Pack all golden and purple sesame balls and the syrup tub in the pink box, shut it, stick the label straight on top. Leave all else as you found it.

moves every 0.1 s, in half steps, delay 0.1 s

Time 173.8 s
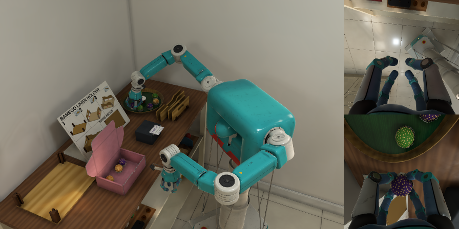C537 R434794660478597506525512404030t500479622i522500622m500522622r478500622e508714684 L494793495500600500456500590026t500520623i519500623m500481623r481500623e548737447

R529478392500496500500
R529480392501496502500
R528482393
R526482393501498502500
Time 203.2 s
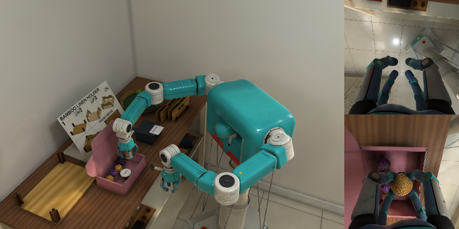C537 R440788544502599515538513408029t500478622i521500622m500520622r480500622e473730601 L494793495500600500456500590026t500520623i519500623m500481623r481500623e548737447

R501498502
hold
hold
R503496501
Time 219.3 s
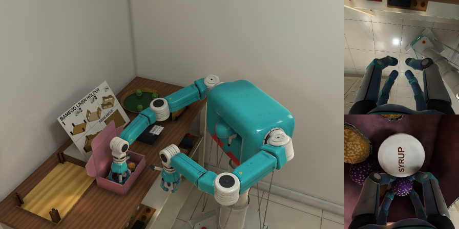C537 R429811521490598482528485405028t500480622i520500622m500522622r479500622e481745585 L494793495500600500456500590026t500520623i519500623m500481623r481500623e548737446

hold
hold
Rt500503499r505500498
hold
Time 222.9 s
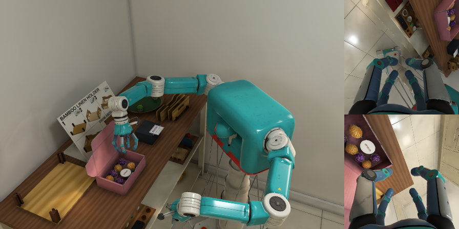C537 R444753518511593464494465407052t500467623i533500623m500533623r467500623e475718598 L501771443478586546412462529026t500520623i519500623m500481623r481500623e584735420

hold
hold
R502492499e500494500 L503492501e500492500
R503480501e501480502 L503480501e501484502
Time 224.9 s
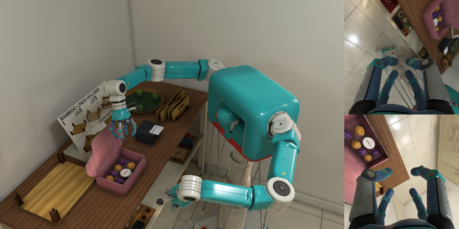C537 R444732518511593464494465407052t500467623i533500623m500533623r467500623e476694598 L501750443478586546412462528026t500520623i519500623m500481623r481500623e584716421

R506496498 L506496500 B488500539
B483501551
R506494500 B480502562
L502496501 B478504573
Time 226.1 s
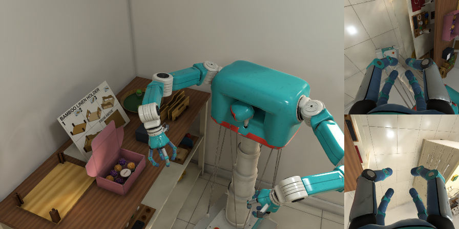C537 R491732476525593473535465413052t500467623i533500623m500533623r467500623e486694563 L575750433460586532408462487026t500520623i519500623m500481623r481500623e657716448

R498498502 L496498502 B499520525
R500498502 B511522511
R498500498 L497500495500502500500 B523523494
B534522490
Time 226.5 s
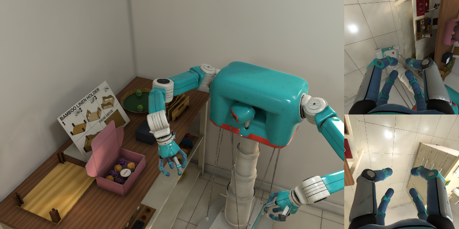C537 R500731465528593475543465417052t500467623i533500623m500533623r467500623e486694549 L587749430457586528410462478026t500520623i519500623m500481623r481500623e669716454

B544521494
L502498500 B552521497
B558521498
R500498500 B561521498
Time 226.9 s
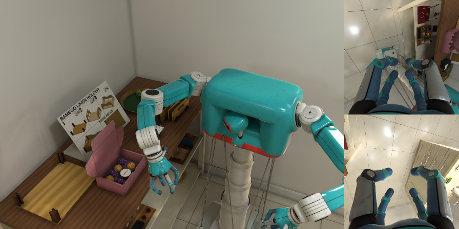C537 R492732441529593477547465419052t500467623i533500623m500533623r467500623e476694528 L581750410456586526411462475026t500520623i519500623m500481623r481500623e662716440

B559521498
B555521497
B549521493
B541521489
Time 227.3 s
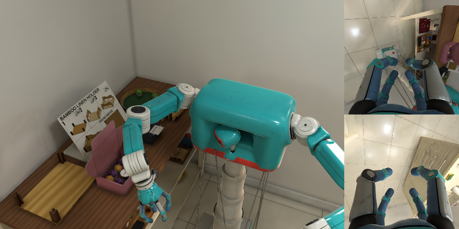C537 R486732413530593479552465422052t500467623i533500623m500533623r467500623e464694499 L576750387455586523412463470026t500520623i519500623m500481623r481500623e656716422

B530521487
B516521483
B505521477
R501492511498502499500 B500521477
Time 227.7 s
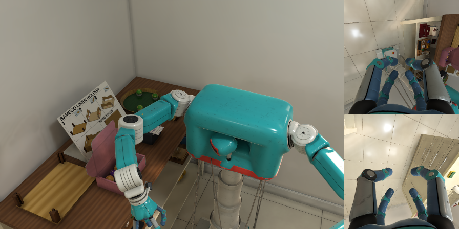C537 R481732402530593479552465422052t500467623i533500623m500533623r467500623e459694485 L571750377455586524413463469026t500520623i519500623m500481623r481500623e652716412

B500519484
B501519481
B501518471
R498496506 L499496504 B502517464
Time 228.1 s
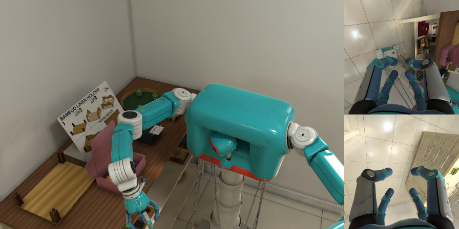C537 R476732406530593477548465420052t500467623i533500623m500533623r467500623e457694490 L566750376456586525411463473026t500520623i519500623m500481623r481500623e646716407

R496496507 B503516461
L500498500 B504514452
B505513444
R498498502 B506511438
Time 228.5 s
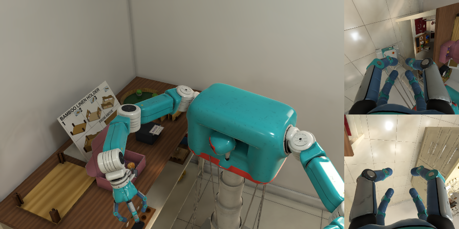C537 R463732416527593473538465414052t500467623i533500623m500533623r467500623e454694500 L548750376459586530409462484026t500520623i519500623m500481623r481500623e633716397

B507509432
L500498502 B507507428
B508505424
R500498502 B509502421
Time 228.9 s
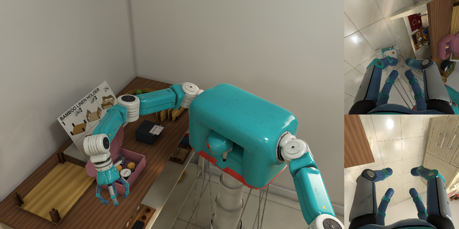C537 R445732434521593469521464409052t500467623i533500623m500533623r467500623e451694518 L521750379466586537407462501026t500520623i519500623m500481623r481500623e610716385

R498498502 B509499418
R498498502 L498498502 B510496417
B511493419
B512490421
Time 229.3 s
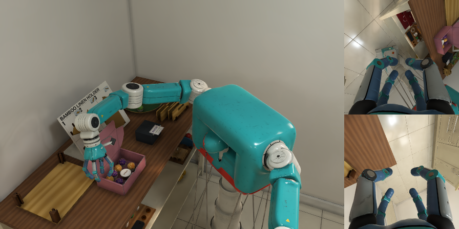C537 R426732463513593465499464407052t500467623i533500623m500533623r467500623e453694542 L486750391476586545410462524026t500520623i519500623m500481623r481500623e575716375

L500498500 B512487423
B513484429
B512480436
B512477438
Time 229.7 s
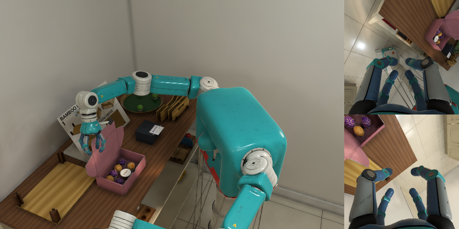C537 R414732495504593462476464410052t500467623i533500623m500533623r467500623e461694568 L455750411488586549419463545026t500520623i519500623m500481623r481500623e532716373

B512474440
B512472441
B511469442
B510466446
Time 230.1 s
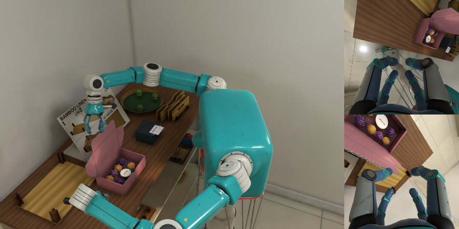C537 R409732533494593463452464420052t500467623i533500623m500533623r467500623e472694587 L425750440501586551434463565026t500520623i519500623m500481623r481500623e494716382

B510463450
B509460453
B508458456
B507455461
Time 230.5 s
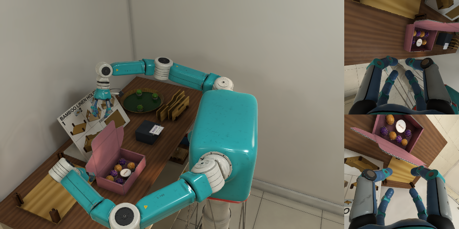C537 R411732562486593465436465432052t500467623i533500623m500533623r467500623e485694602 L407750468512586549450463578026t500520623i519500623m500481623r481500623e461716397

L503496499 B506453467
B504451472
B503449477
B502447483
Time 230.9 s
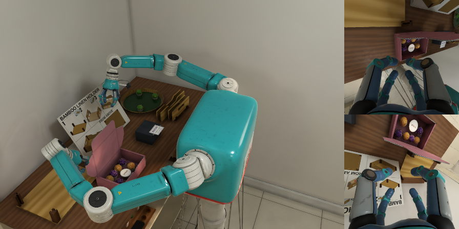C537 R417732583480593468426464443052t500467623i533500623m500533623r467500623e497694612 L398750491520586547463463585026t500520623i519500623m500481623r481500623e439716413

B501445490
L503498497 B501444496
L504496495 B500442501
R503496497 B499442504
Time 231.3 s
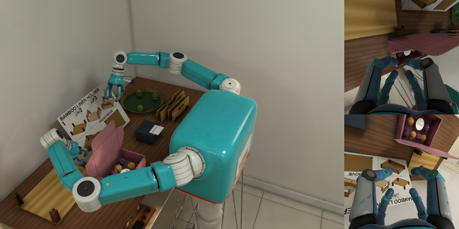C537 R420732593478593469422464449052t500467623i533500623m500533623r467500623e504694616 L394750503523586545470463588026t500520623i519500623m500481623r481500623e427716423

B498442495
hold
hold
hold
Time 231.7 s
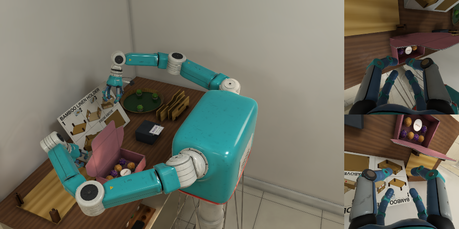C537 R420732591478593469423465448052t500467623i533500623m500533623r467500623e502694615 L396750500523586546468462587026t500520623i519500623m500481623r481500623e431716420

hold
hold
hold
hold
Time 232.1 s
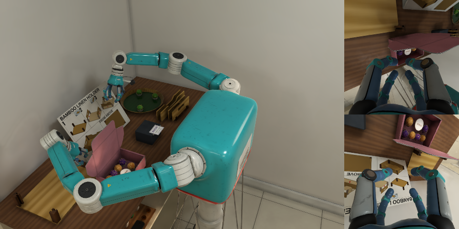C537 R419732591479593469423464448052t500467623i533500623m500533623r467500623e503694615 L395750500523586545468463587026t500520623i519500623m500481623r481500623e429716422

hold
hold
B500500501
R503496497 L503496497 E511502
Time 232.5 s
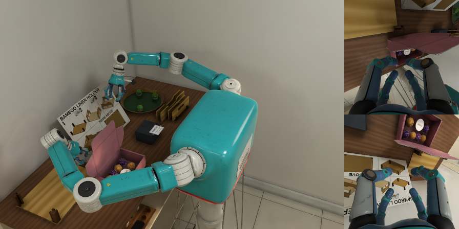C537 R421732593478593469422465449052t500467623i533500623m500533623r467500623e504694616 L395750502523586545469463588026t500520623i519500623m500481623r481500623e428716423

R503494497 L508494496 E536505
R495498488500496500500 L499496489500496500500 E570510
R492500493 L497500490 E602514
R502496496500500500500 L502498496500500500500 E623517
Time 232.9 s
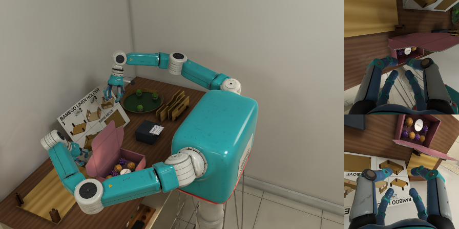C537 R419732591479593469423465447052t500467623i533500623m500533623r467500623e503694614 L395750500523586546467463587026t500520623i519500623m500481623r481500623e429716421

R511494505 L506494506 E628518
R509496508500502500500 L505496509500502500500 E616517
R503498506500502500500 L500498506500502500500 E589513
R501498502 E554508
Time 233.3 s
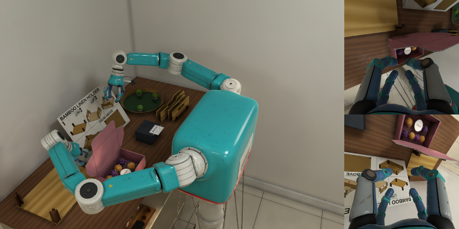C537 R420732591479593469422465448052t500467623i533500623m500533623r467500623e503694615 L396750500523586545468463587026t500520623i519500623m500481623r481500623e430716421

hold
L504496500
hold
hold
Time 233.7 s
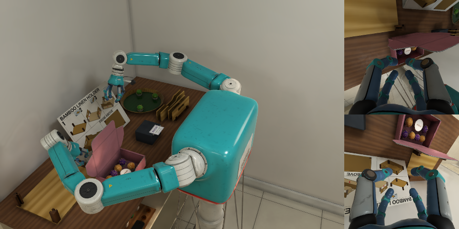C537 R420732591478593469422464448052t500467623i533500623m500533623r467500623e503694615 L396750501523586545468463587026t500520623i519500623m500481623r481500623e429716422

hold
hold
R513512501503496507500t500505500i495500500m500495500r505500500 L501500502
R527532501505492515500t500512500i488500500m500488500r512500500 L499504503502498499500
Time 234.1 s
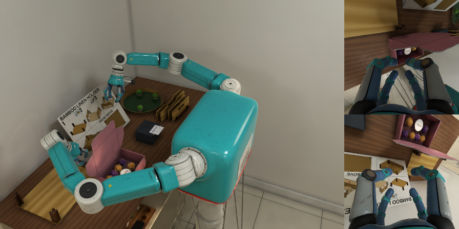C537 R420732591478593469423464448052t500467623i533500623m500533623r467500623e503694615 L396750501523586545468463587026t500520623i519500623m500481623r481500623e429716422

R538550503501488522500t500512500i488500500m500488500 L500506504504496498500
R542558501495484522500t500502499i497500499m500497499r503500499 L500508504504496498500
R537556499482482514500t500505498i492500497m500492497r508500497 L500508504503494497500
R528548499474482505500t500501500i498500500m500498500r501500500 L497508503
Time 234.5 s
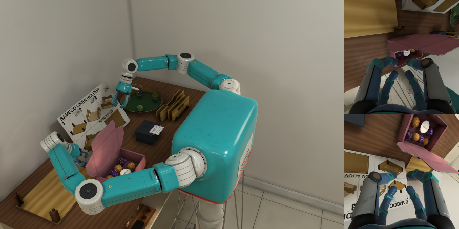C537 R428744592468588465434453441032t500477623i523500623m500523623r477500622e514701628 L395752502523585548466461586026t500520623i519500623m500481623r481500623e429717422

R515536500469484499500t500505499i494500499m500494499r506500499 L497506503502494499500
R507526497466488493500i496500499m500495499 L499504503504494498500
R505520491468496488500t500500501i500500501m500500501r500500501 L500504500503494497500
R502516490472502482500t500500501i499500500m500499500r501500500 L501508502503496497500
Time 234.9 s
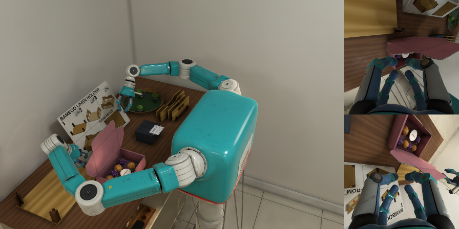C537 R430751591475578443438441447022t500482622i517500621m500517622r482500621e517712631 L394754503522584550461460583026t500520623i519500623m500481623r481500623e430719422

R501510488481512478500t500503499i496500499m500496499r504500499 L505510506
R501506487492520477500t500499500i501500501m500502501r499500501 L506512508502498499500
R502504484501526478500 L506512508
R501502482509528481500 L506512508
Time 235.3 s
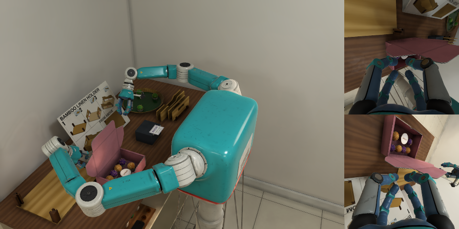C537 R430754588480575437425447461022t500482622i517500622m500517622r482500622e514715628 L395757504523583552459460582026t500520623i519500623m500481623r481500623e430720422

R499504483512528484500 L506512508
R498510481511524486500i501500500 L505510506
R495520478508516492500 L504508505
R493528475505510496500 L504504505
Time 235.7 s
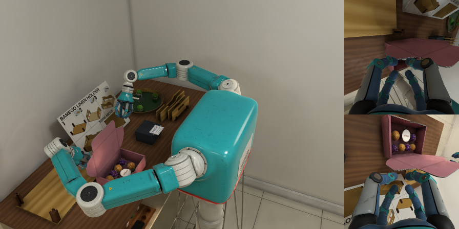C537 R430757584478582446413459473026t500480623i519500623m500519623r481500623e513712628 L395759506523583552459460582026t500520623i519500623m500481623r481500623e430722423

R494520483 L503502503
hold
hold
hold
